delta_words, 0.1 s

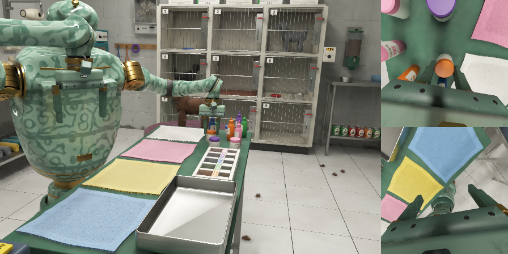R -287 193 881, 0 100 0, -75 0 -66, 110. L 106 381 1467, 1 100 -1, -97 1 22, 44. Base. Camera 430, 1 24 97, 100 -3 0

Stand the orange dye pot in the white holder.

R right 0 L left 1 up 3 tipaway 0 close 3 B500500500
